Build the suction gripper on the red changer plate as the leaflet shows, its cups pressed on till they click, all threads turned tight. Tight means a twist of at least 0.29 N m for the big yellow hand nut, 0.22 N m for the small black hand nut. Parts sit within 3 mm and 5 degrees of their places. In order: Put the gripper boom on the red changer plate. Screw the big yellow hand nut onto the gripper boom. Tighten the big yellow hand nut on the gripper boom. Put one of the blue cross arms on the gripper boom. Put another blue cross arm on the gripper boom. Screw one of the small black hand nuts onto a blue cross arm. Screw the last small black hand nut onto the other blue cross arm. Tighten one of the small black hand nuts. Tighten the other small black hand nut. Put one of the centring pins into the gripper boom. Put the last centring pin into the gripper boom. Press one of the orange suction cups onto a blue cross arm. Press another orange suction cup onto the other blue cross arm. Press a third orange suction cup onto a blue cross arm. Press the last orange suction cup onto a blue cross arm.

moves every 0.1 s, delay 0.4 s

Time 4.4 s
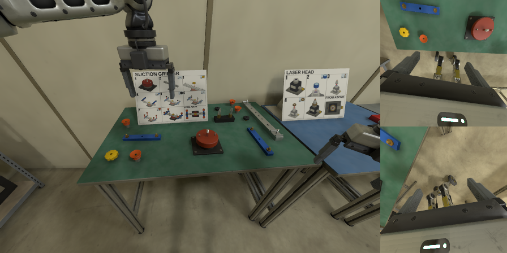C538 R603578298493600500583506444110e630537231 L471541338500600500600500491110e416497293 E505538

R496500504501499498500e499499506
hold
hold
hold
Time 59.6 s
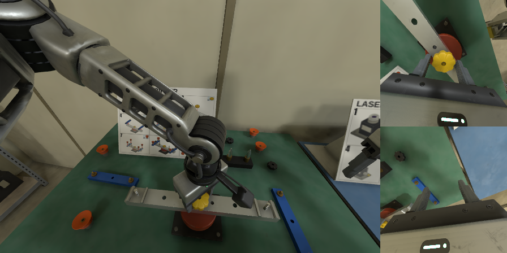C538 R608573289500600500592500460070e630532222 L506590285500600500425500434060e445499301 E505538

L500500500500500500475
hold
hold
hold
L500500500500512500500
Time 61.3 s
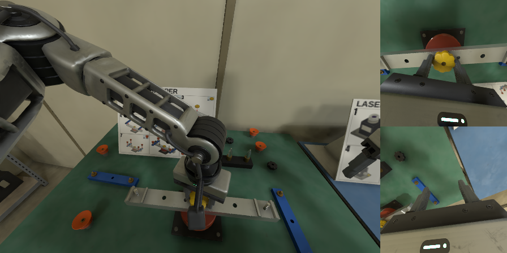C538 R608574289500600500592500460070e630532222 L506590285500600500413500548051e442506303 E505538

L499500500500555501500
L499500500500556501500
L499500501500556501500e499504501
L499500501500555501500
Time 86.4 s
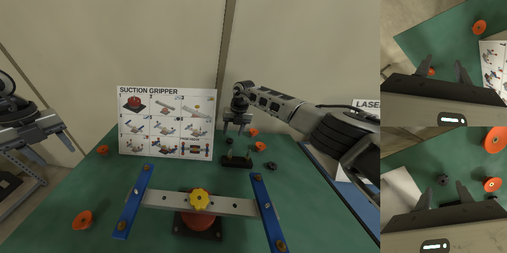C538 R549599362500600500598500482057e576542295 L404574308500600500565500576054e371532245 E505538

R498524501
R500522500
R500517500
R500511500
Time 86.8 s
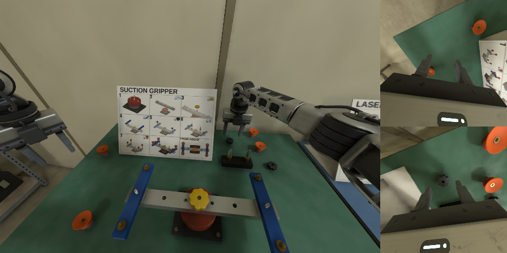C538 R549601362500600500598500482057e575543295 L404574308500600500565500576054e371532245 E505538

R500506500
hold
hold
hold
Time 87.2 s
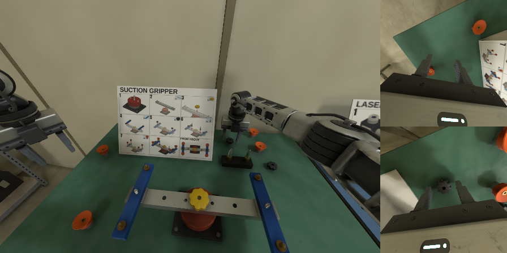C538 R549610362500600500598500482057e573547295 L404574308500600500565500576054e371532245 E505538

R500500500500500500462
hold
hold
hold
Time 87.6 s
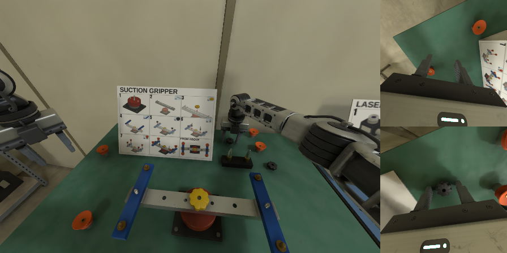C538 R549612362500600500598500482057e573548295 L404574308500600500565500576054e371532245 E505538

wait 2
R500489499501498500500
R500476497501496500500
R500462488500492500500
R499456477499488500500
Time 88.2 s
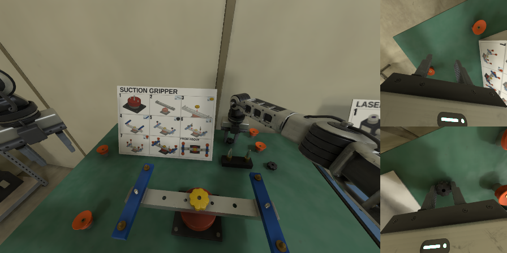C538 R549612362500600500598500482035e573548295 L404574308500600500565500576054e371532245 E505538

R498456468499487500500
R497461460499487500500
R495467455499487500500
R493471452499487500500
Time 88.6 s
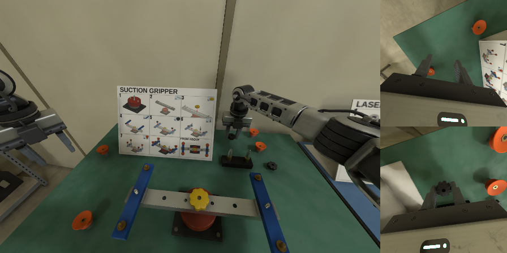C538 R549600359500600501600500491035e579544294 L404574308500600500565500576054e371532245 E505538

R490475450499486500500
R487478449499486500500
R483481449499487500500
R479483450499487500500
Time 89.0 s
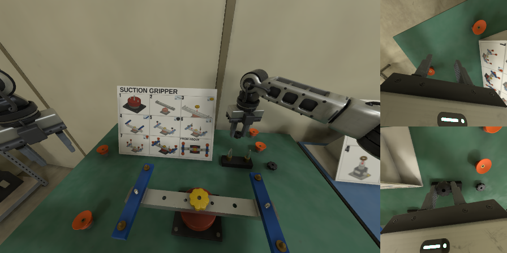C538 R547584342500600501599500510035e593537288 L404574308500600500565500576054e371532245 E505538

R474485452499486500500e499490500
R470488454499486500500e492482505
R464490458499487500500e483482511
R459492461499487500500e473488517
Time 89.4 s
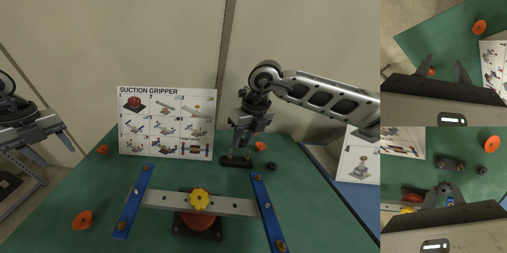C538 R541575320500600502596500529035e601534283 L404574308500600500565500576054e371532245 E505538

R454494466499486500500e464491521
R451496472499486500500
R448498478499487500500
R446499483500487501500
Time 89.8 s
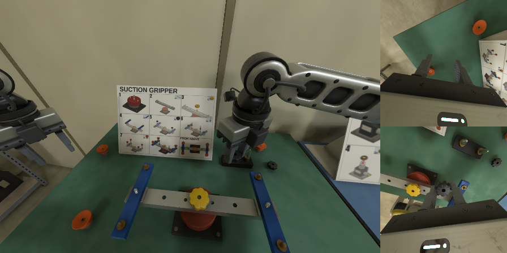C538 R528569302500600501588499548035e598528285 L404573308500600500565500576054e371532245 E505538

R445501488500487501500
R445503493500487501500
R444505497500487500500
R444506500500486501500
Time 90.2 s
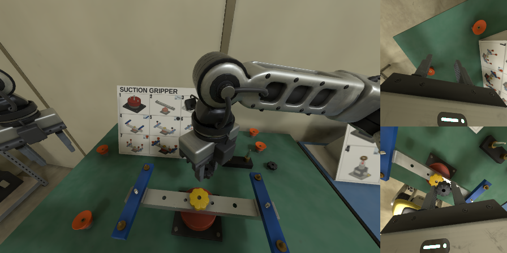C538 R506568291501600500577499564035e580525294 L404574308500600500565500576054e371532245 E505538

R445509503500486501500
R449513505501487501500
R463513504501491501500
R480510503500495501500
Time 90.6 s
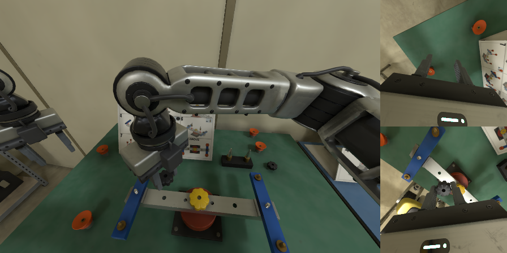C538 R483570288501600500563499578035e556524298 L404573308500600500565500576054e371532245 E505538

R493507503500497501500
hold
R499501501
hold
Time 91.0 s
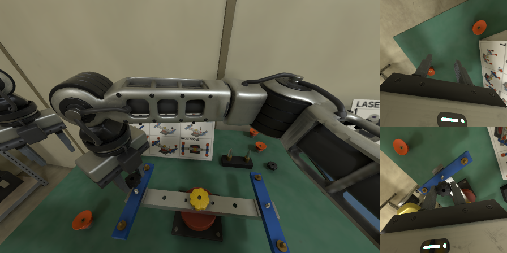C538 R464575289500600500549500587035e537526296 L404574308500600500565500576054e371532245 E505538

hold
hold
hold
R501509499500500499500
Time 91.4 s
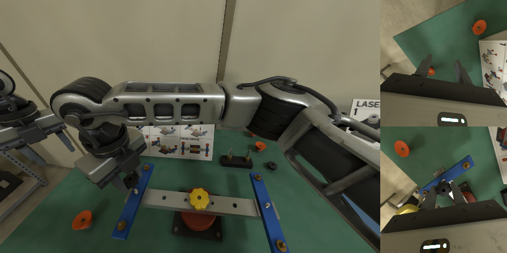C538 R463576289499600500548500588035e535527295 L404574308500600500565500576054e371532245 E505538

R502517498
R501518498
R501514499
R500509500
R500506500
R500505500
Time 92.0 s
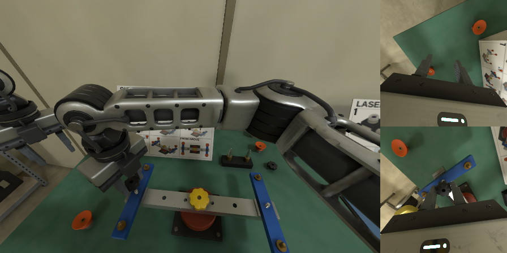C538 R463580289500600500548500588035e535529295 L404574308500600500565500576054e371532245 E505538

R500504500
R501502500
hold
hold
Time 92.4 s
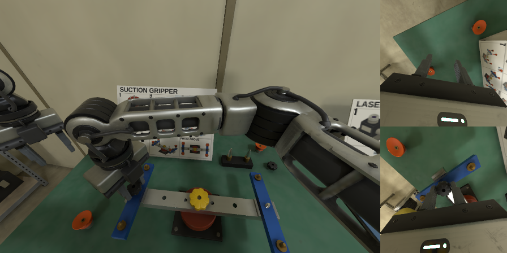C538 R463584289500600500548500588035e535531295 L404574308500600500565500576054e371532245 E505538

R501502500500500500523
hold
hold
hold
hold
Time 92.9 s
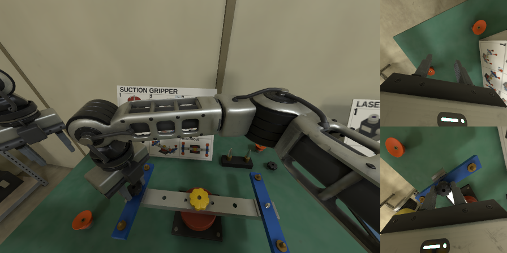C538 R463585289500600500548500588035e535531295 L404574308500600500565500576054e371532245 E505538

hold
R500488500
R502476501500501500500
R515468505500505500500
R531468509500510500500
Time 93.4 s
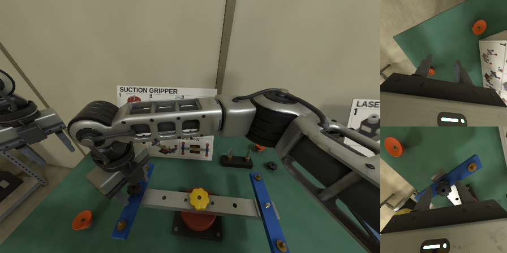C538 R464585289500600500548500588058e535531296 L404574308500600500565500576054e371532245 E505538

R544476513500512500500
R551486515500512499500
R553494516499512499500
R554498516499513500500
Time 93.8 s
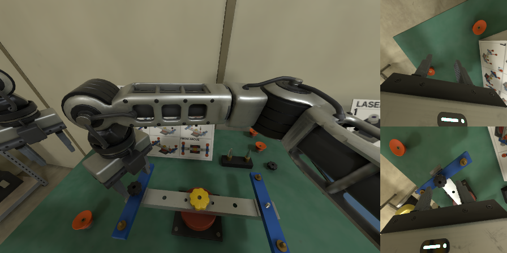C538 R468575290500600500552500585058e538527296 L404574308500600500565500576054e371532245 E505538

R555501516500513500500
R554503517500512499500
R553505517500512499500
R554506516500512499500
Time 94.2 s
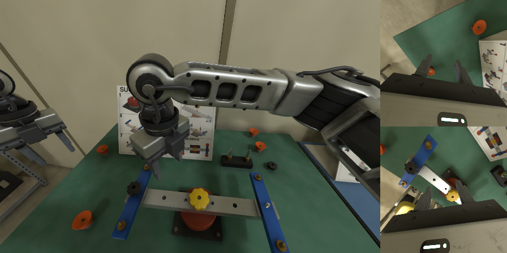C538 R489569297500600500567500575058e558524298 L404574308500600500565500576054e371532245 E505538

R554507516500512500500
R554509516500513500500
R553510516500513499500
R553511516500512499500
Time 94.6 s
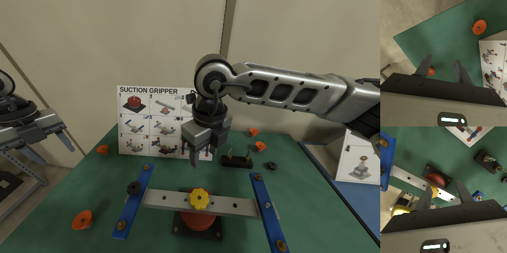C538 R512571304500600501579500561058e580527294 L404574308500600500565500576054e371532245 E505538

R552513516500512500500
R552514516500512500500
R552516516500512500500e524505476
R551517516500513499500e521503476
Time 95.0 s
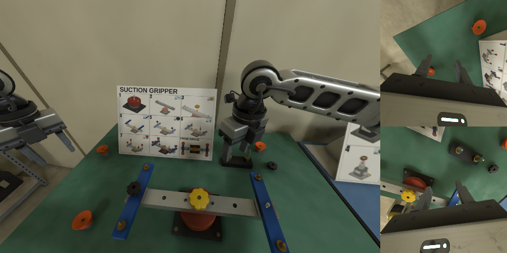C538 R535575311500600500589500545058e599530284 L404574308500600500565500576054e371532245 E505538

R550519516500513499500
R549523515500512500500
R547529514500512500500
R541531512500512499500
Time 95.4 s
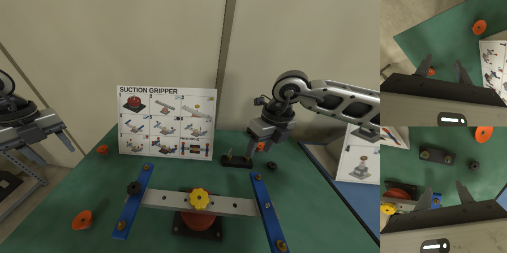C538 R557581318500600500596500528058e612533273 L404573308500600500565500576054e371532245 E505538

R526527508500509499500
R512519504501505500500
R504510502501503500500
R501505501
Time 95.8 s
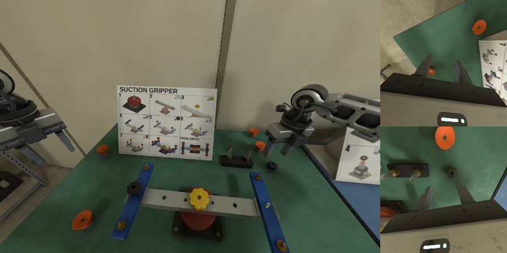C538 R578592324500600499599500510058e618536265 L404573308500600500565500576054e371532245 E505538

hold
R500501500
hold
hold
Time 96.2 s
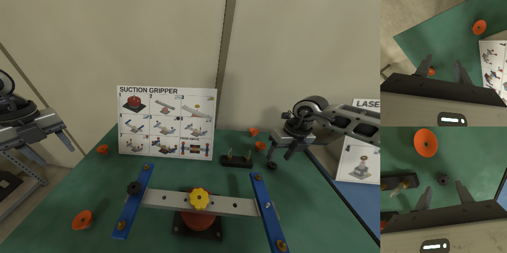C538 R583599326500600500600500503058e619539263 L404573308500600500565500576054e371532245 E505538

R499509499
R499519499
R499524500
R499522501
R499517500
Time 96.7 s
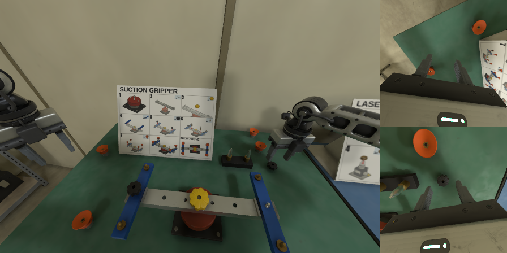C538 R583599326500600500600500503058e619539263 L404573308500600500565500576054e371532245 E505538

R500511500
R500506500
hold
hold
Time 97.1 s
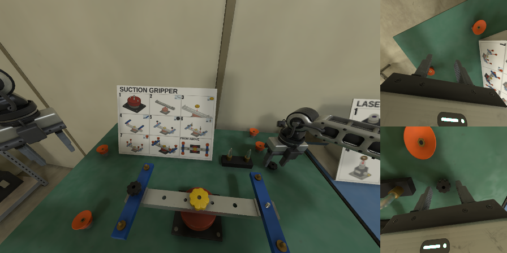C538 R583609326500600500600500503058e618543263 L404573308500600500565500576054e371532245 E505538

R501500500
hold
hold
R500500500500500500461
hold
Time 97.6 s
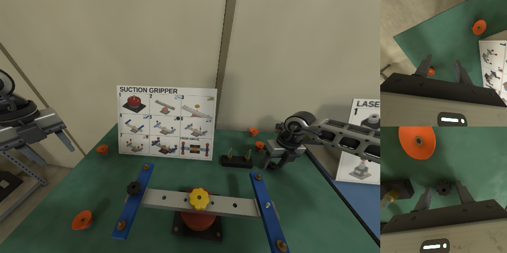C538 R583611326500600500600500503058e618544264 L404573308500600500565500576054e371532245 E505538

hold
hold
hold
hold
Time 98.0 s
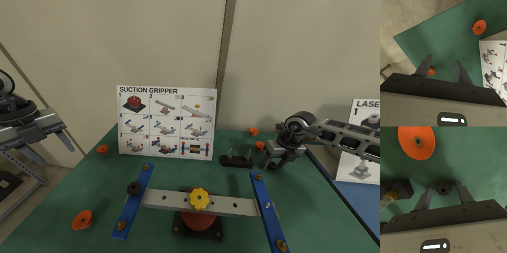C538 R583611326500600500600500503056e618544264 L404573308500600500565500576054e371532245 E505538

R499489499500498501500 L508500498500496500503
R497477497500495501500 L517499495500492500500
R492465490500490500500 L526498491500488500500
R487460482499487500500 L533497489500485500500
R482459476500486500500 L536497488500483500500
